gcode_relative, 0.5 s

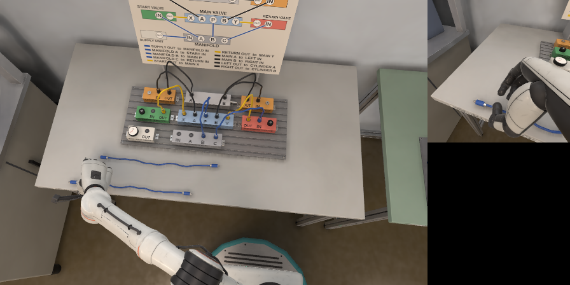R 434 746 43, -7 52 -85, 100 5 -6, 7, tips 24 46 154, 25 88 157, 9 61 106, -14 57 94, -30 55 85. Base. Camera 232 213 1230, 32 4 -95, 10 -99 0

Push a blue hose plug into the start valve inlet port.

G91 G1 X-4.0 Y40.5 Z-25.0 A-0.4 B-0.1 C0.0 S7.5
